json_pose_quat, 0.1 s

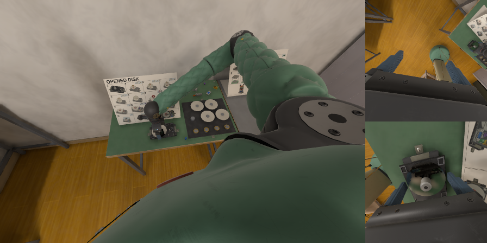R 533 -114 36, 0 1 -100, 93 -38 0, 103. L 549 500 642, 0 0 -100, 0 -100 0, 110. Base. Head -32 58. Camera 121 -32 769, 45 -28 -85, -52 -85 1
{"right": {"position": [0.533, -0.114, 0.036], "rotation": [0.002, -0.830, -0.557, -0.003], "gripper": 0.103}, "left": {"position": [0.549, 0.500, 0.642], "rotation": [0.001, 1.000, 0.000, -0.001], "gripper": 0.110}, "base": [0.000, 0.000, 0.000], "head": [-0.551, 1.008]}

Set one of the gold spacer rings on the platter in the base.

{"right": {"position": [0.532, -0.114, 0.041], "gripper": 0.109}, "head": [-0.548, 1.007]}
